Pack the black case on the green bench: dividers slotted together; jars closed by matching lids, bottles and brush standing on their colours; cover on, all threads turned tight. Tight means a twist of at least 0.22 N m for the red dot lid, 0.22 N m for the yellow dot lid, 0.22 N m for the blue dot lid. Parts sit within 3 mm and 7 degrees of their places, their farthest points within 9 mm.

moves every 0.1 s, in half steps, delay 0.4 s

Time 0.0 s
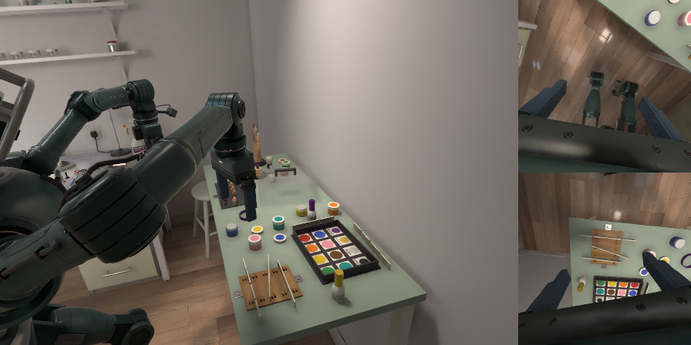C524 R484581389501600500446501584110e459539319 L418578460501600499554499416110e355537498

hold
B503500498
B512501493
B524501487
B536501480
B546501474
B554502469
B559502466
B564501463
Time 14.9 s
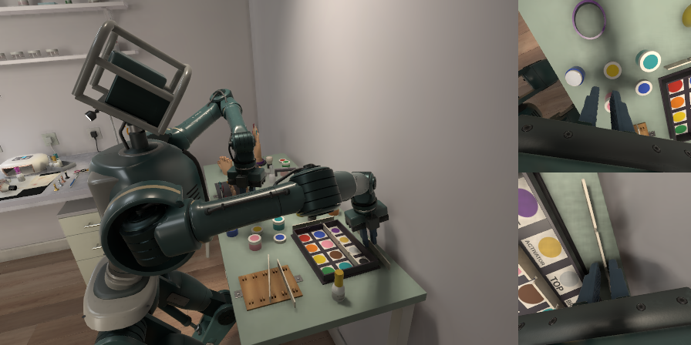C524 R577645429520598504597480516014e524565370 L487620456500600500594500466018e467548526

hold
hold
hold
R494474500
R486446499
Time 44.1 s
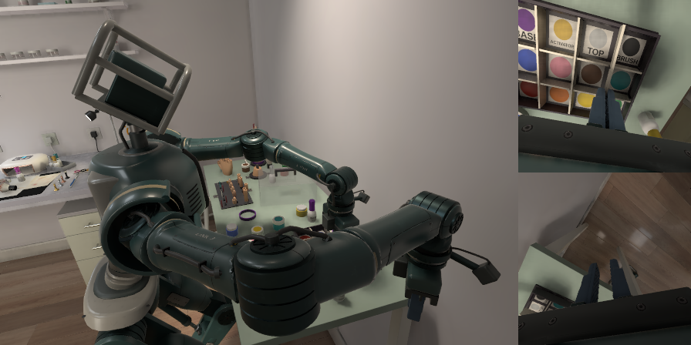C524 R567620348500600500454500411017e502558309 L550636413500600500527500404002e496571465

L500508500
L502504502
L506502502
L506502500
L504502500
L502510500
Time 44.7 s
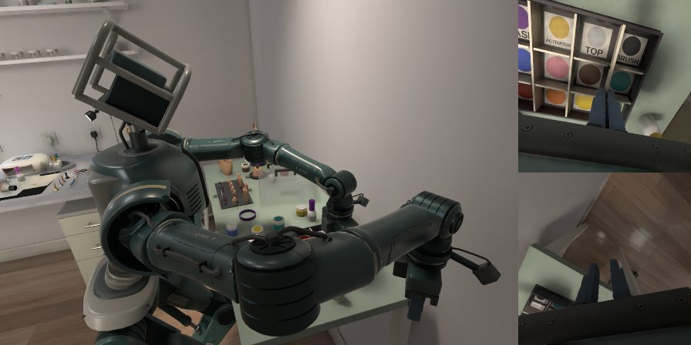C524 R567620348500600500454500411017e502558309 L549638412501600500527499404002e496573464

L500516500
hold
hold
L500502500
hold
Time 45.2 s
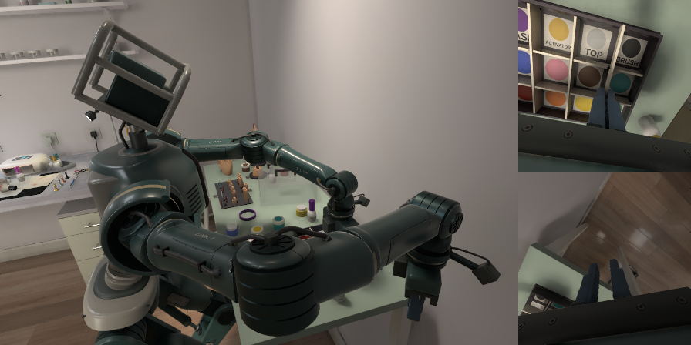C524 R567620348500600500454500411017e502558309 L550639412501600500527500404002e496574464

hold
L500504500
L500508500500498500500
L500508502
L500506504
L500504504
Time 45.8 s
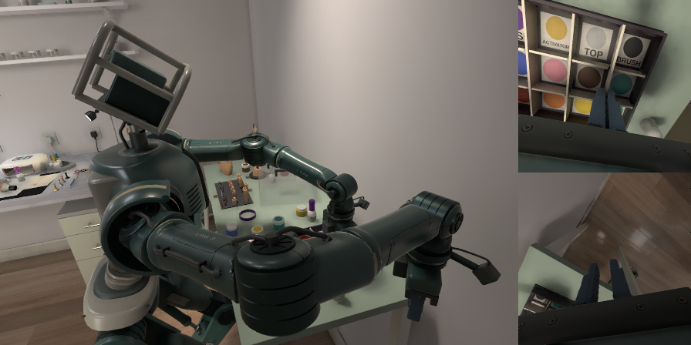C524 R567620348500600500454500411017e502558309 L550641412501600500527499404002e496574464

L500504506
L500506504
L500510502
L500514498
L500516498
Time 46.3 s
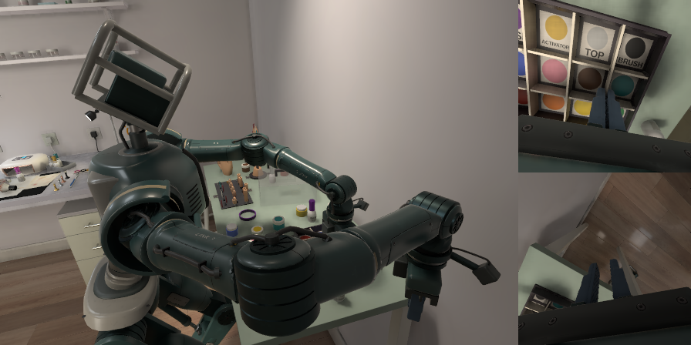C524 R567620348500600500454500411017e502558309 L550642413501600499527499404002e496574465

hold
hold
hold
L500506500
L500502500500500500516
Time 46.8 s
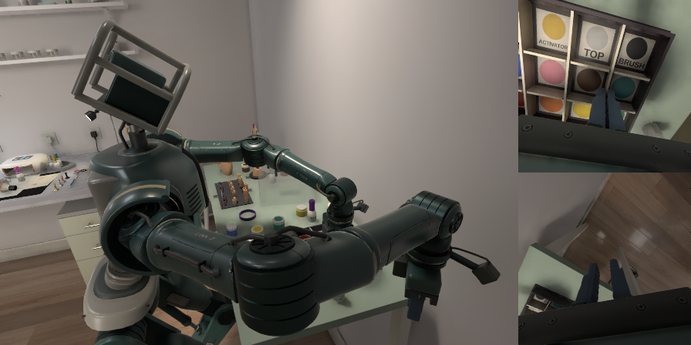C524 R567620348500600500454500411017e502558309 L550643413501600500527500404002e496576464

hold
L500500500
hold
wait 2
R482500527500484500539 L500470500
R462500553500466500500 L500440506
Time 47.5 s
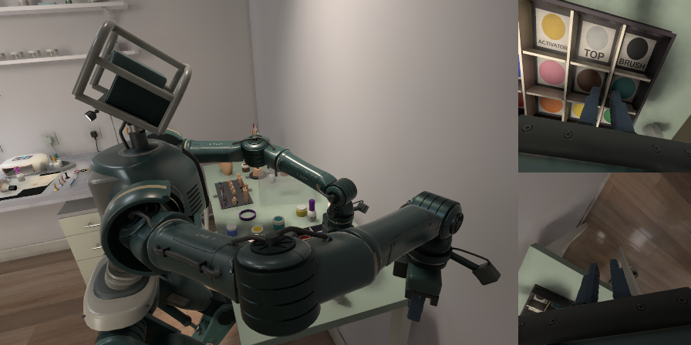C524 R567620348500600500454500411017e502558309 L550644413501600500527500404018e496576464

R447498576500454500500 L494418524
R440498586502448500500e507486513 L489414543
R435498592502444500500e511482519 L486414559
R435500592500444500500 L483418567
R437500592500446500500 L481422569
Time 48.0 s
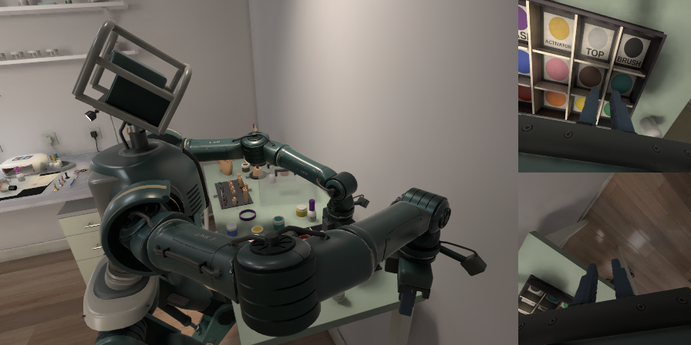C524 R562620355500600500469500405031e502557310 L550635414501600500528499404018e496569467

R435500594502444502500 L481422571
R435500592502444502500 L481422571502500502500
R438500590502446500500e526482552 L481424569
R438500590500446500500e528480560 L481424569
R435498592500444500500e529484568 L481422571e467458548
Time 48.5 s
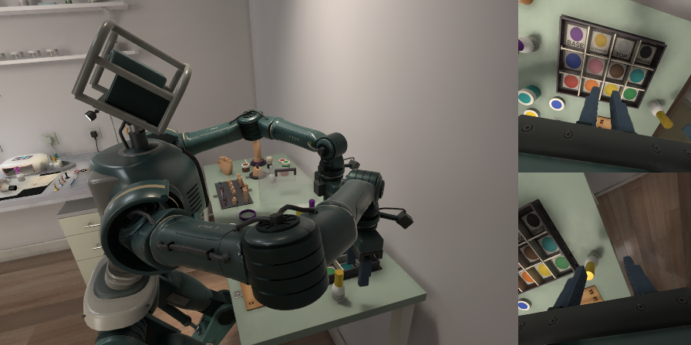C524 R545620380501600500520500402056e507553317 L545613430501600499527499404018e493556487

R435500594502444500500e529488574 L483420571
R438502590502446500500e527490578 L483424569
R438508590502444500500e524494586 L481424569
R438514590500444500500 L481424569
R438522590500444500500 L484432561
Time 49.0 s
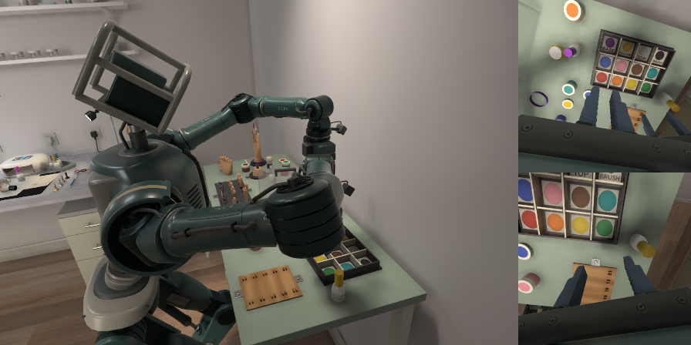C524 R528620404500600500566500425056e515549334 L540592449501600500527500404018e485545500

R440528588502446500500 L489446547e477474514
R440534586502446500500 L494470528e486480505
R440534586502444500500 L497490510
R440536586500444500500
R442534584500446500500
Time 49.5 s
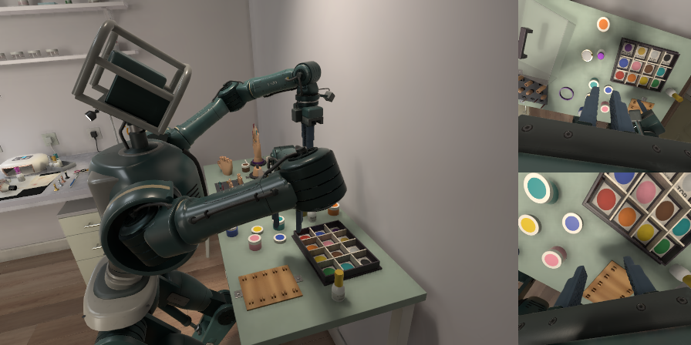C524 R511624429500600500594500467056e521550359 L536572467501600500527499404018e477538508

R449530575502452500500
R458524561502462500500
R476514534502478500500
hold
R500500500
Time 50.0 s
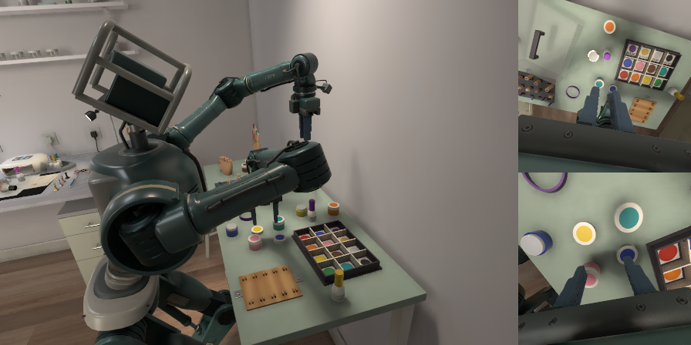C524 R495633452500600500598500517056e519557385 L535570469501600500527500404018e476537509

hold
R502504500
R500526500
R500550498
R500554498
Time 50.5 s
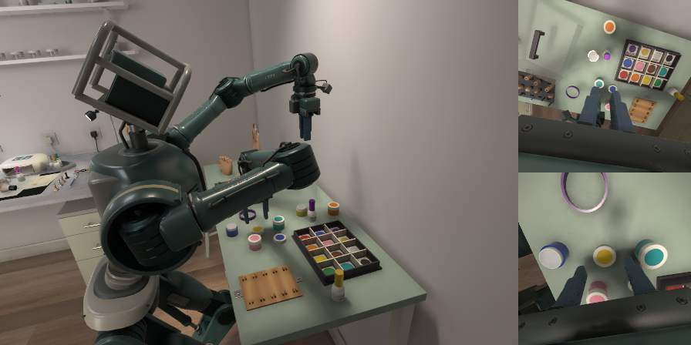C524 R491635458500600501595500531056e518559390 L535570469501600500527500404018e476537509

R500544500
R500526500
hold
hold
R500498500500500500481
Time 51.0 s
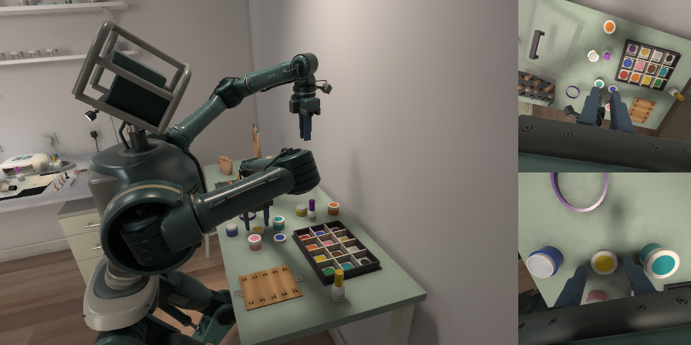C524 R491645458500600501595500531056e518565392 L535570469501600500527500404018e476537509

hold
hold
R500500500
hold
hold
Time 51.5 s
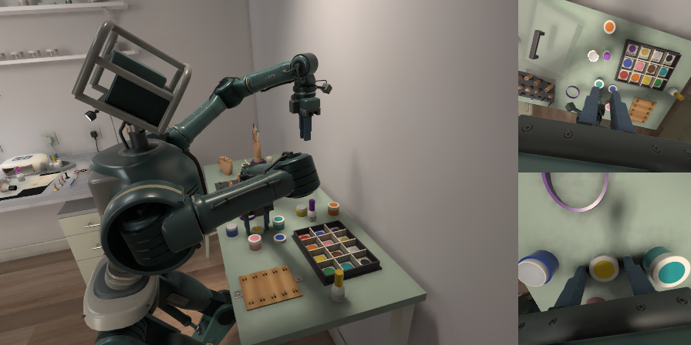C524 R491647458500600501595500531047e518565392 L535570469501600500527500404018e476537509

R504470494500500500495e499472492
R511442485e502458478
R531436460e514462443
R551448433e520470417
R564456418
R564462416
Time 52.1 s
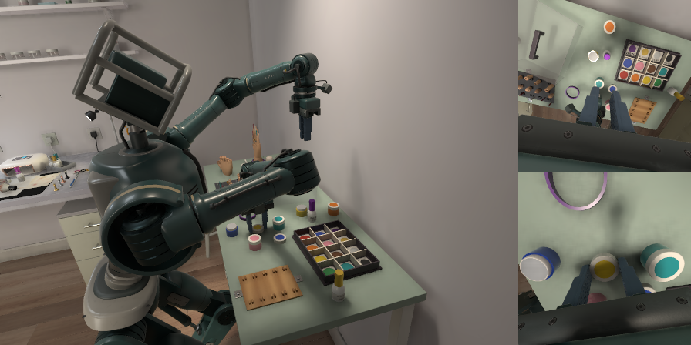C524 R492641456500600501595500531040e518561389 L535570469501600500527500404018e476537509

R564466414
R564466416
R564466416
R564466418
R555470428
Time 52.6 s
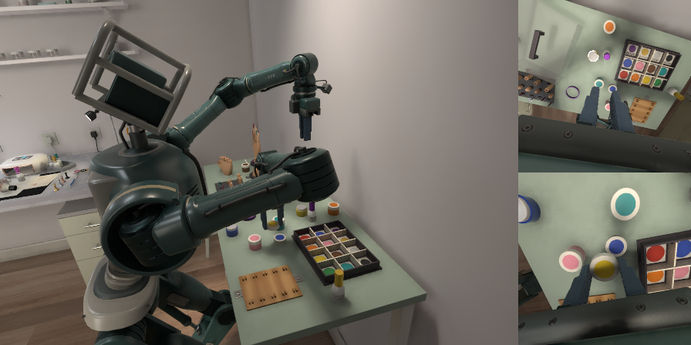C524 R508629436500600501595500531040e522554363 L535570469501600500527500404018e476537509

R544476443e484492443
R526486466
hold
hold
hold
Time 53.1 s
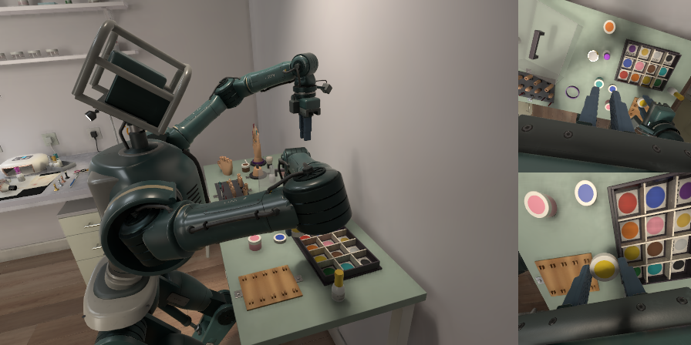C524 R523620416500600501595500531040e519553341 L535570469501600500527500404018e476537509

hold
hold
B499503500
B500509500
B500516500
B500522499
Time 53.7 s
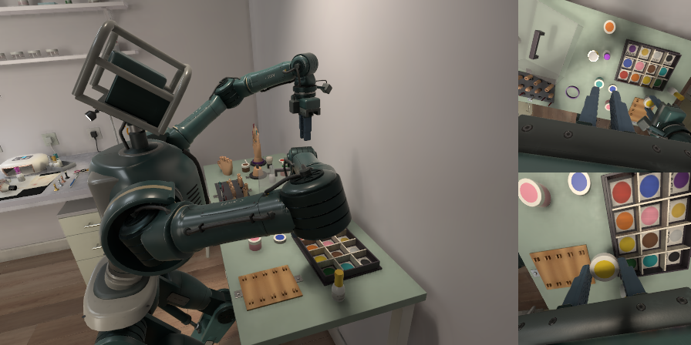C524 R524620414500600501595500531040e518552339 L535570469501600500527500404018e476537508

B500527499
B500531499
B500534499
B500535499
B501536499
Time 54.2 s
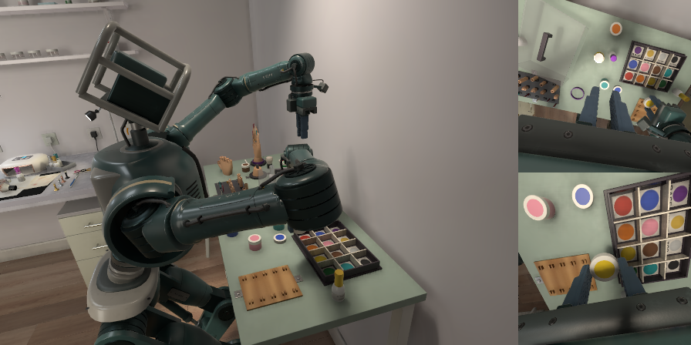C524 R521620423500600501595500530040e516553348 L533570477501600500527500404018e474537517

B501534499
B500531499
B500527499
B500523499
B500518499
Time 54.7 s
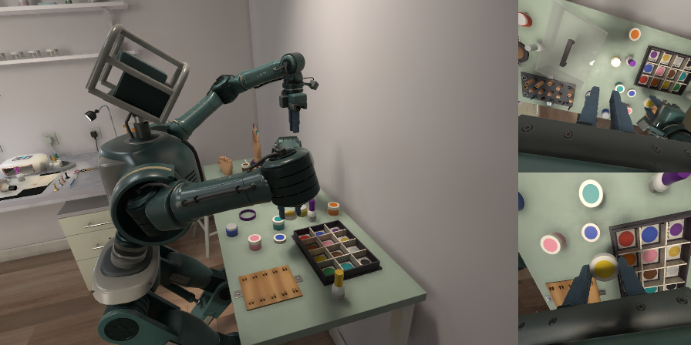C524 R517620440500600500595500530040e511553366 L529570495501600500527500404018e470537535

B500511500
hold
hold
hold
hold
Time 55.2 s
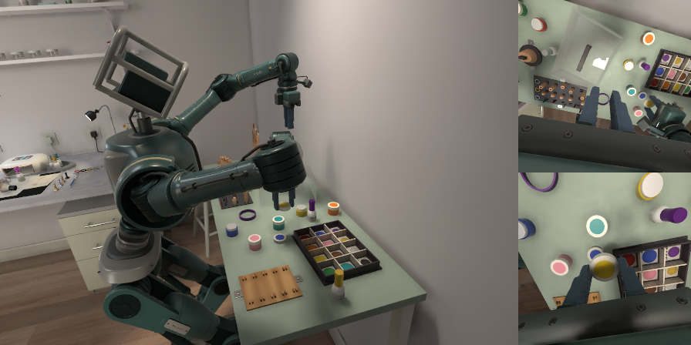C524 R514620451500600500595500530040e508552376 L526570506501600500526500404018e467537546

hold
R516500527500482500500 L494500526
R534500557500464500500 L488500555
R546500581500450500500 L482500583
R552504590500444498500 L480502591500500502500e457496547
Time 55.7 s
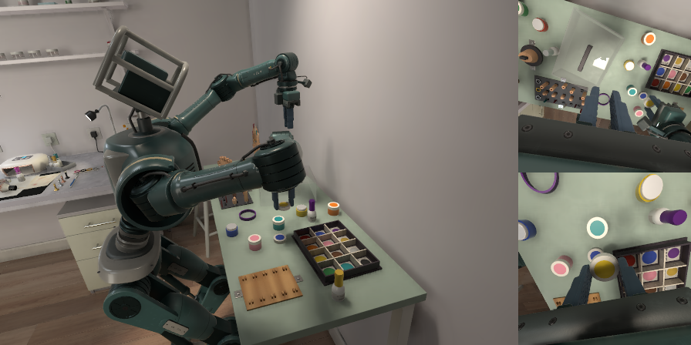C524 R514620451500600501595500530040e508553376 L526570505501600500526500404018e467537546

R554516590500438498500 L480500583e457492539
R550532584500434498500 L485498565e468498532
R538550563502442498500 L493500538
R525558538502454498500
R513540517500474498500
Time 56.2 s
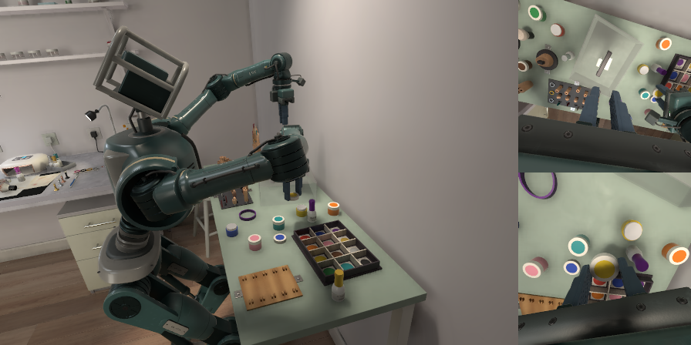C524 R526621471500600500573500569040e513557397 L522570525500600500526500404018e458538557

hold
hold
hold
L500500500
hold
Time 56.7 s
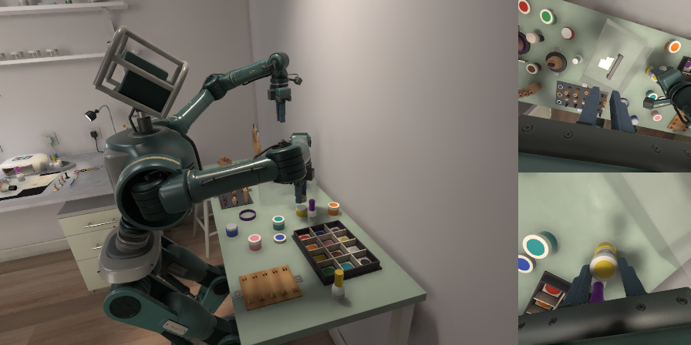C524 R532631481500600500546500589040e514565408 L521570530500600500526500404018e457538559

R500512500502500500500
R502532498502500502500
R504544498
R502542500
R500530500
R500516500
R500510500500524500500
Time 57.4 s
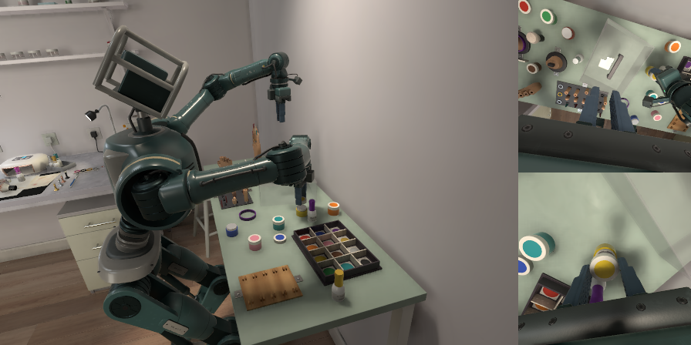C524 R532635480500600501546500589040e514568408 L521570530500600500526500404018e457538559

R500510500500568502500
R500510500500602502500e498492498
R500510500500612500500
R500510498500614502500
R500510498500614502500
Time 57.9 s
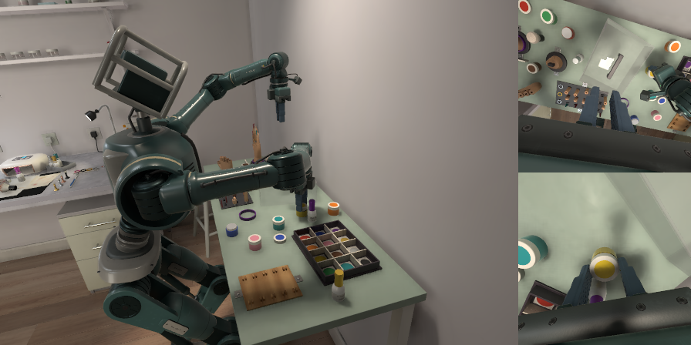C524 R533640480500600501557500582040e514569408 L521570530500600500526500404018e457538559

R500510498498590502500
R500510498498546502500
hold
hold
R500480498 L494500498492480499539
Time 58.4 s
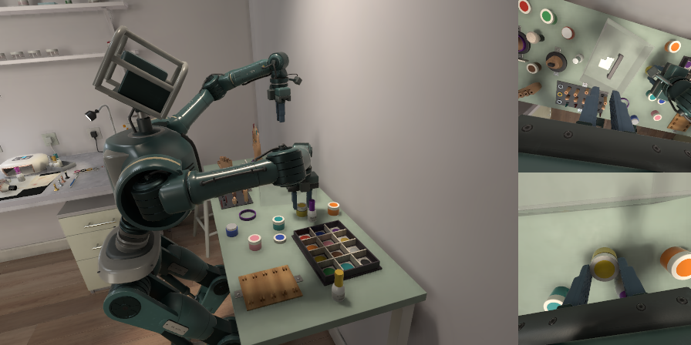C524 R533640481500600502600500497040e514567409 L521570530500600500527500404018e457538559

R500448500500500502500 L484500495484460499500
R494414506506494500500 L476500494480444499500
R483406509514484503500 L474498492476436500500
R473422516526472504500 L475498490474432504500e460506533
R464446522534462504500 L475500490472432506500e458506531
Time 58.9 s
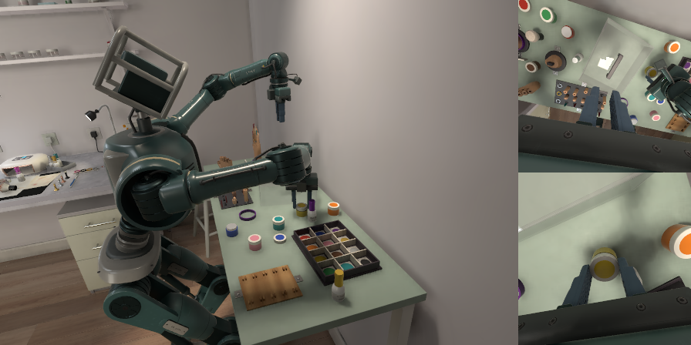C524 R533637480499600501599501486040e514564408 L520570529500600496536496407025e455539562

R460462523538456501500 L473500490471432510500e458510531
R458468523540456499500 L472498492471432514500e458512529
R458470525540458497500 L474496492471436516500
R458470525541460493500 L472496492469436518500
R458470523541460491500 L472498492468436522500
